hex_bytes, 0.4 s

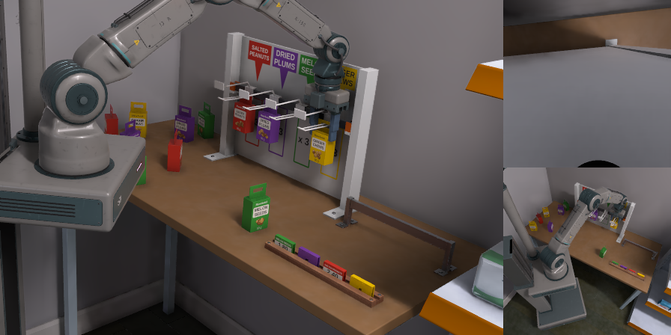R 226 515 1606, 4 100 3, 69 0 -73, 53. Base. Camera 707, 3 36 93, 100 -8 0

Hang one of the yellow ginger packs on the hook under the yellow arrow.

8048038067ED8117FF58C800800800
